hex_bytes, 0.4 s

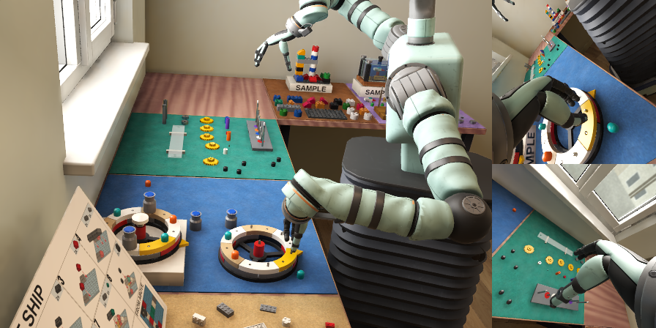R 112 372 1479, 0 100 0, -96 0 26, 81, tips 13 -10 103, 18 89 104, 3 90 105. L 151 613 909, 0 100 0, 8 0 -100, 26, tips 12 -20 104, 18 -58 105, 3 -58 105. Base. Camera 1428, 3 43 90, 100 -8 0

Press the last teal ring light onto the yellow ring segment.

8008008008008008000008008008008008008008008008008588D97EE809809A9DB01800800800800800800800800800800800800
